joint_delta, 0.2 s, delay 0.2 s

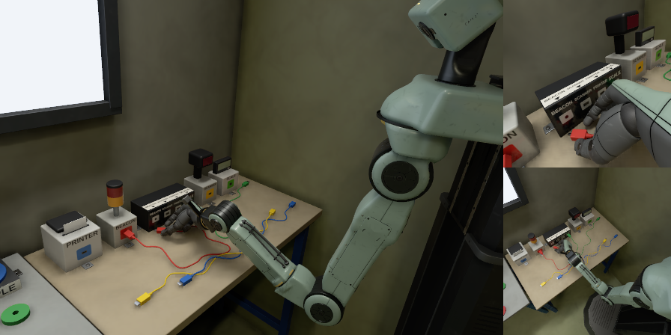R joints 13 6 116 -21 -68 82, 665 -176 19, 73 12 -67, 18 -98 1, 14, tips 19 33 148, 20 80 150, 8 53 90, -13 48 80. Torso joints 511. Base. Camera 283 722 666, 14 -91 -40, -98 -19 10

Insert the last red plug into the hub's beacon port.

R497502487495509507493t500505500i500495500m500500500r500500499 B500500500
